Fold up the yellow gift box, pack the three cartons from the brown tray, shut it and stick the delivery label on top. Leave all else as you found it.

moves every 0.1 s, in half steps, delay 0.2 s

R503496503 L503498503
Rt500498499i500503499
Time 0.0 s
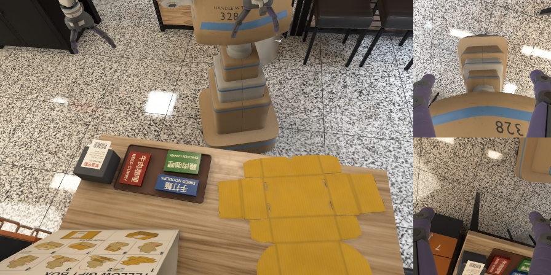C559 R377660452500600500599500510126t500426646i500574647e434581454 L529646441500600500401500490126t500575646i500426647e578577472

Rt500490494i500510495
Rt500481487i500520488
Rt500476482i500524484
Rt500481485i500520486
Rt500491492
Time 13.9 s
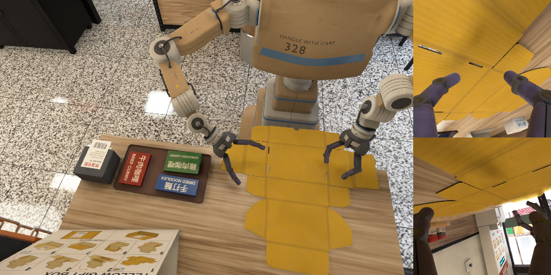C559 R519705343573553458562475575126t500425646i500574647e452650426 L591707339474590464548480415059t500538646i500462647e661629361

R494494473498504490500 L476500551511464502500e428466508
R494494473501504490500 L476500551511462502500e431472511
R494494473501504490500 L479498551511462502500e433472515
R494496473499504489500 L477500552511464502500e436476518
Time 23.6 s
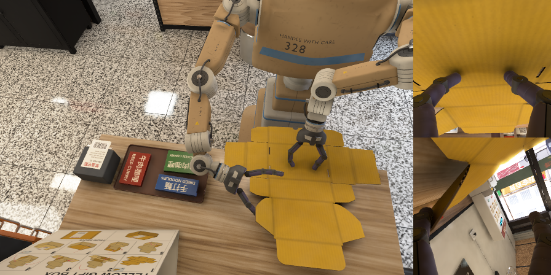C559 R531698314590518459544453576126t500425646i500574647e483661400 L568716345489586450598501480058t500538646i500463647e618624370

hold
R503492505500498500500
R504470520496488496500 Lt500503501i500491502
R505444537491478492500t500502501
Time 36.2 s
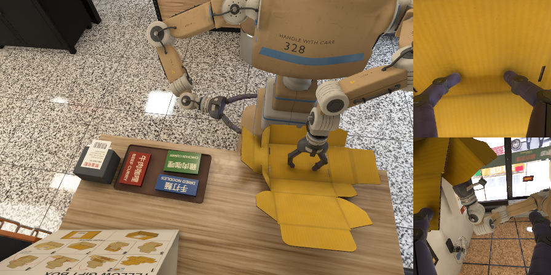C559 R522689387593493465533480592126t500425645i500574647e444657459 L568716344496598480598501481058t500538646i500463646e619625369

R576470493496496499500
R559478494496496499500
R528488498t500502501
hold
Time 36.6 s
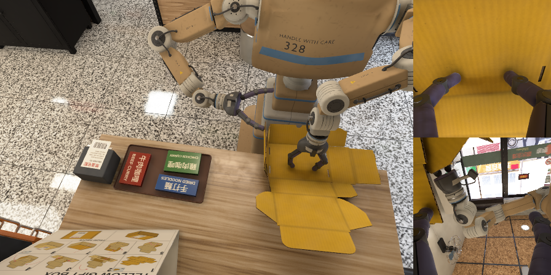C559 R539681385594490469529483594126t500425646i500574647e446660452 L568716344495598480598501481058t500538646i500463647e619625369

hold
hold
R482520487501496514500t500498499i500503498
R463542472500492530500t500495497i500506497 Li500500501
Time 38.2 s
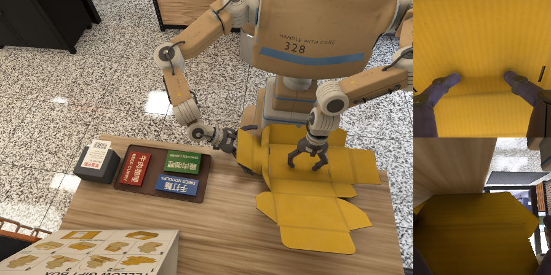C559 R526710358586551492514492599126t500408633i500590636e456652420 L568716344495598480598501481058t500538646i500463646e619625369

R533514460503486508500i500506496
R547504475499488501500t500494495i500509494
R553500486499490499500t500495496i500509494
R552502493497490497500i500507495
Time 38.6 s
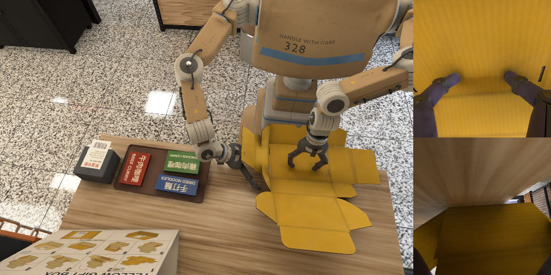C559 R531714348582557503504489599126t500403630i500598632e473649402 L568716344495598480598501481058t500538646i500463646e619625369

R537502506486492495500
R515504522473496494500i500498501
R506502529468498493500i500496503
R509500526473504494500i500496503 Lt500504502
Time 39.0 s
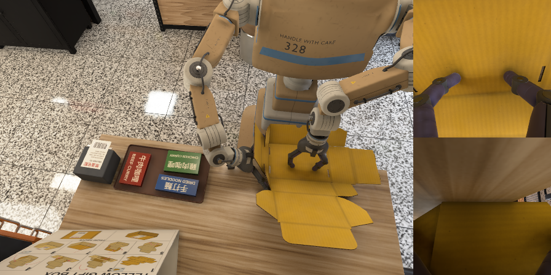C559 R539715349583555503496499600126t500398626i500607625e476651401 L568716344495598480598501481058t500538646i500463646e619625369

R521496519483516495500i500498501 Li500498501
R528492511494526497500i500499501
R523484507504520498500t500504503i500495504
R513476506510508498500t500509506i500487509
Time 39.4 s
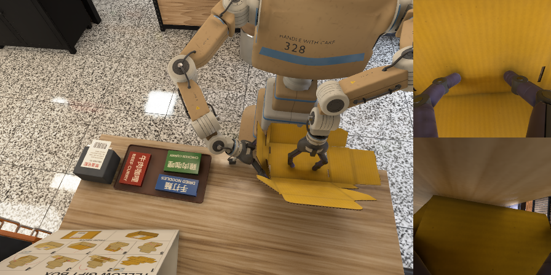C559 R541716351585552490504512599126t500398626i500601629e467655409 L568715344496598481598501480058t500538646i500463647e619625369

R509472502514504496500t500515510i500473516 Lt500503501
R509472502517502496500t500517510i500467518 Li500497501
R506480500i500470515
Rt500515508i500469513 Lt500499500i500495501
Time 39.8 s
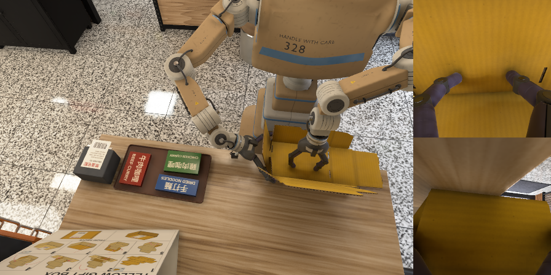C559 R543712353585552490510503599126t500409633i500592636e464656412 L568715344496598480598500481060t500542647i500465646e619625369

Rt500518510i500464511 Lt500498500i500494501
R504492496i500465510 Lt500497500
Rt500514507i500465510 Lt500496500i500493501
R504494496 Li500493501
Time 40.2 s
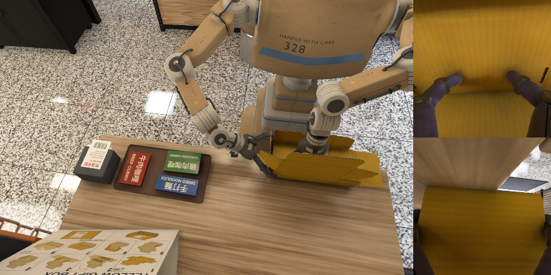C559 R543711354585552491510502599126t500419640i500584639e464656411 L568716343496598480598501481060t500542646i500465646e619625369

Ri500467509 Lt500496500i500493501
Lt500495500
R501496496 Li500493501
Lt500495501
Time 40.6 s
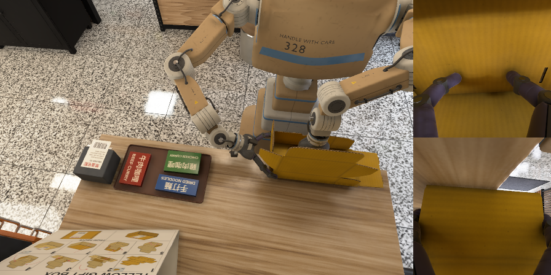C559 R542711353585552490510502599126t500419640i500582640e464656412 L569716343495598480598501481061t500541646i500463646e620625369

Lt500494501
R501496496i500466509
R500496497
Lt500494500
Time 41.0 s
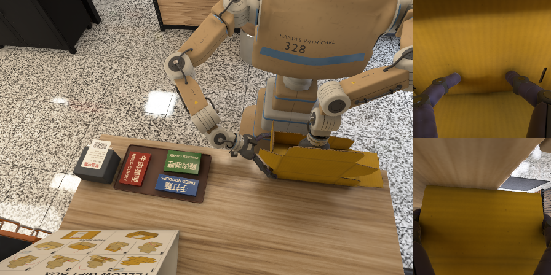C559 R542711353585552490510502599126t500419640i500582640e464656412 L569716343496598480598500481061t500540646i500462646e620625369

hold
Lt500493500
Rt500512504i500465509 Li500494502
hold
L499514513504506504500i500500501
L506496524506528503500t500490499i500512499
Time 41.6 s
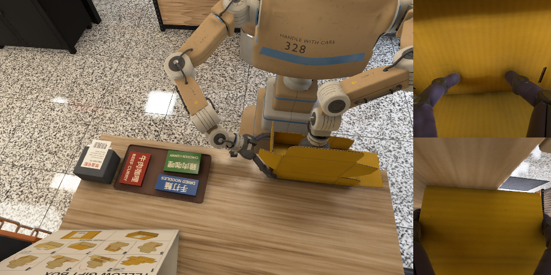C559 R542711353585552490510501599126t500419640i500581640e464656412 L569716343496598480598500481061t500539646i500462646e620625369

L512474538507550504500t500482496i500526494
L515452537505562507500t500475493i500538487
L510444533502564510500t500480494i500528490e555452493
Re503494494 L499444526499564513500t500508504i500487505
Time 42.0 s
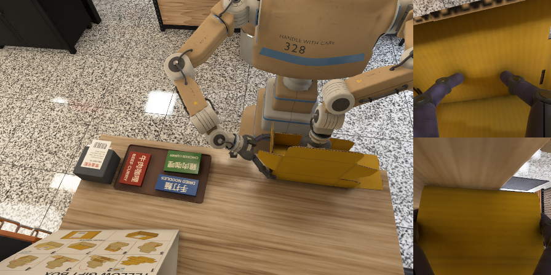C559 R542711353585552491511501599126t500417639i500578642e464655411 L570712348490598485591503458031t500526644i500478644e628620367

L488446516495562514500t500513506i500479509
L482446511492562517500
L481448510493560520500t500500501i500495502
L476444508491558522500
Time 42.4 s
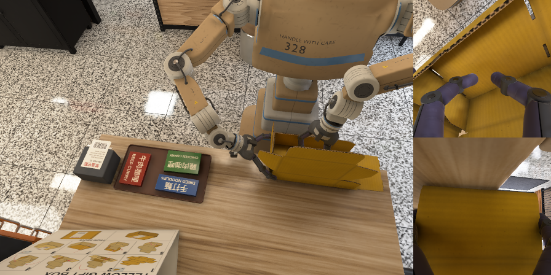C559 R542711353585552490511500599126t500416638i500578642e464655412 L568701352475596490562508422031t500526646i500478646e637612366

L469442507490556523500t500496500i500504500
L459436504489554525500t500494498i500508498
L450432499487550526500t500498500i500503500
L443428497487546529500t500494498i500507498
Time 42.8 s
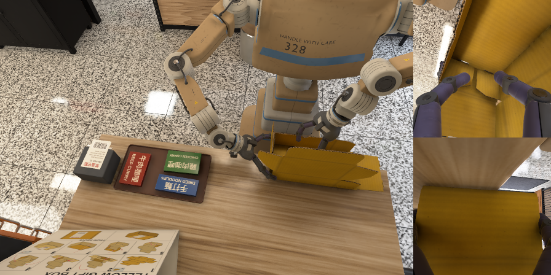C559 R542711353585552490511500599126t500416638i500578642e464655412 L563691353460591497527509404031t500524646i500476647e643609366

L443430497487540529500t500501501i500498501
L464456498491526519500
hold
L500496503
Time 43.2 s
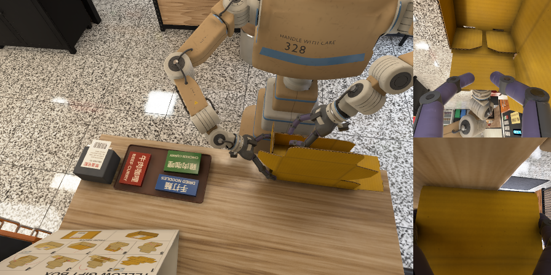C559 R542711353585552490511500599126t500416638i500578642e464655412 L549675353441581506490500401021t500520645i500481646e643607367

hold
L497498503
L470498503501500501500
L444496506500500503500
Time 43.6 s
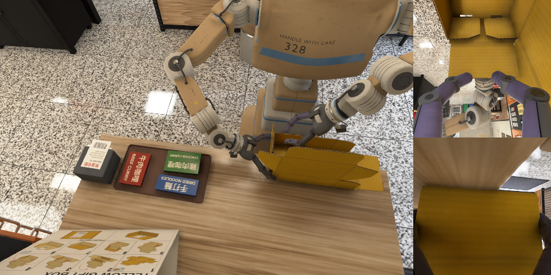C559 R542711353585552490511500599126t500416638i500578642e464655412 L548674353440580507488499401026t500521646i500479646e643608367

L437500508500500503500
L449510506500500503500
L473528503
L503540500e495522493
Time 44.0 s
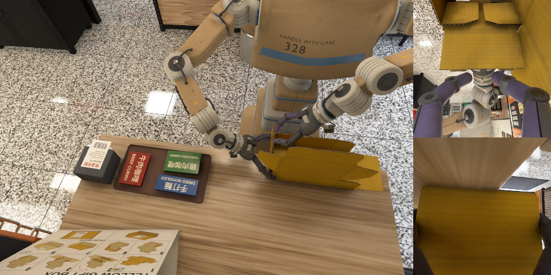C559 R542711353585552490511500599126t500416638i500578642e464655412 L537674353440579508487500401026t500521646i500479646e632610368

L534530498500500497500
L556514494497500492500
R501496501 L563516495498500487500
L561526495499500483500
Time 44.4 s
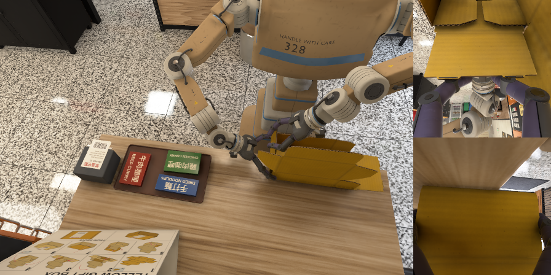C559 R542711353585552490511500599126t500416638i500577643e464655411 L537681353440580508487500401026t500521646i500479646e633612367

L552536496498500482500
L544542496498500482500
Rt500529512i500459509 L534550498499500486500t500500499
L523558499500500492500
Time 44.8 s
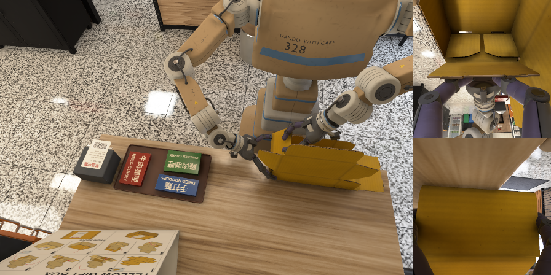C559 R542711353585552491511500599126t500416639i500575643e464655411 L550687351450586506487499401026t500522646i500479646e637611367

L509560502
Rt500526509i500456508 L497554503
L489552503
L480546504t500500501
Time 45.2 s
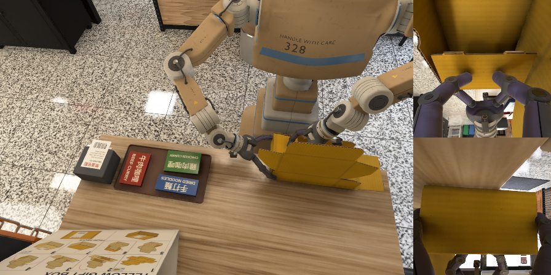C559 R542711352585552490511501599126t500419642i500577644e464655412 L554700351455589506487500401026t500522645i500479646e635618365

L475538507
L472532507i500499501
L473518506
L472508507
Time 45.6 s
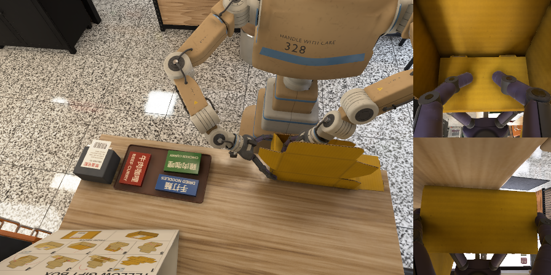C559 R542711353585552490511501599126t500419642i500577644e464655412 L550708351455589506487500401026t500522646i500480646e631623365

L469502507i500497502
L469500507
Rt500531510i500457508 L469496507i500497503
L471492509t500501500
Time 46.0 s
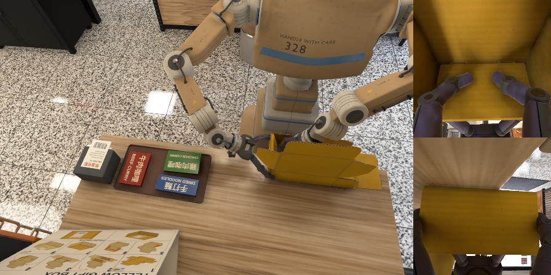C559 R540711353585552490512500599126t500418641i500577644e463654412 L547710352456590506487500401024t500521646i500480645e627625366

L478500507
L490506505i500497503
L490514505e488510505
L490516505499498501500
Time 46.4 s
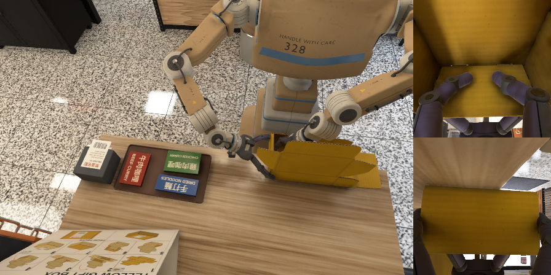C559 R540711353585552490511501599126t500419642i500578643e463654412 L543710352456590506486500401026t500522646i500480646e623626367

L490508505i500495502
hold
Li500493502
hold
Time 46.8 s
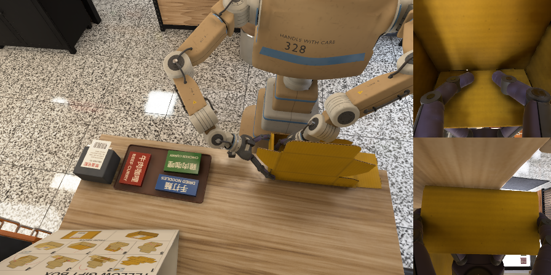C559 R540711353585552490511501599126t500419642i500578643e464654412 L543713352456590506487500401024t500522646i500481646e622626368

L496496504i500493503
L523482502500500506500
L558466495i500493503
L590460487502498510500
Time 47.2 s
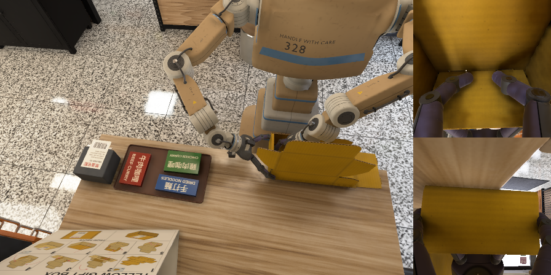C559 R541711353585551491511501599126t500420642i500579643e464654412 L545712352455589506486499401028t500522646i500477648e625625367

Rt500528509i500455509 L604462483504500514500i500502498
L608464481502500515500i500504498
L611464481502500515500i500504498
L607466483502500515500e621490512
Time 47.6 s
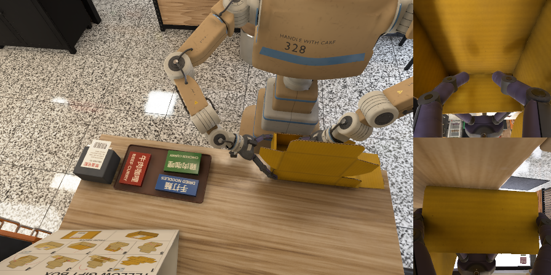C559 R542711353585552490511501599126t500420643i500579643e464654411 L562706349449586506487499401030t500522646i500475648e643622363

L607466483502502515500
L608468481504502514500i500501500
Rt500527508i500453509 L605470479504500514500
L596480468504500514500
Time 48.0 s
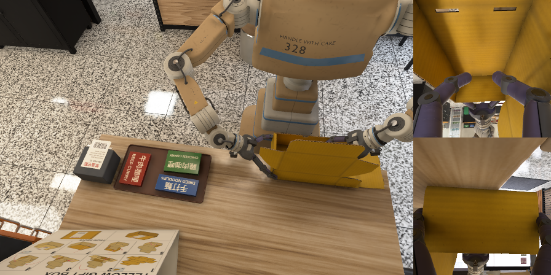C559 R542711353585552490511501599126t500421643i500579643e464655412 L587698344438578507487499401027t500522646i500478647e675619366

L583492456502502510500
L567508440502502504500
L551520431501500501500
L538528424
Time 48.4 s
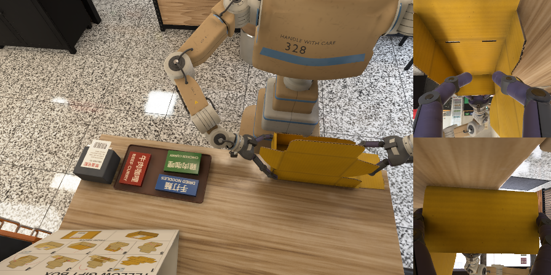C559 R542711353585552490511501599126t500421643i500579643e464655412 L603696337433574508487499401027t500522646i500479647e687622371

L524532425
L500536431
L476536443
Rt500526508i500451509 L453526471
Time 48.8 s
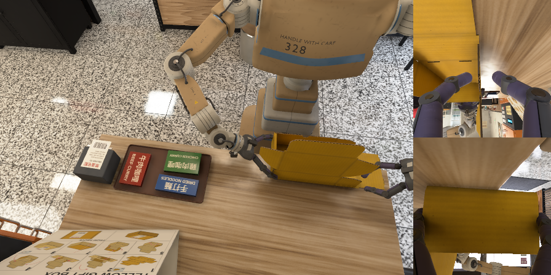C559 R542711353585552490511501599126t500421643i500579643e464655412 L610704319432573509487500401027t500522646i500479647e678629365

L443518500
L459508533
L485500562
L498496574
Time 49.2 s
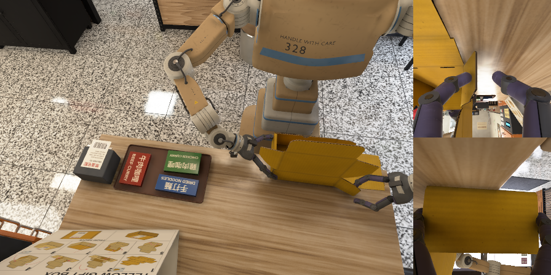C559 R542711353585552490512501599126t500421643i500579643e464655412 L601709316433573509487500401027t500522646i500478647e670633363

L498498574
L490498571
L483500570
L473502567501502501500t500498500
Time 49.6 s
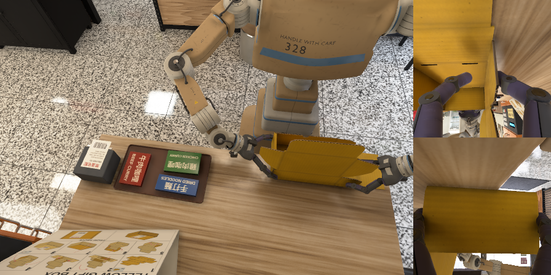C559 R542711353585552490511501599126t500421643i500579643e464655412 L599709332433574508488499401028t500523646i500478647e681631367

L464502559
Rt500525508i500450509 L452502551t500495499
Rt500529508i500454509 L437504543t500492498i500506498
R508500497503502500500 L437506522t500491497i500513495
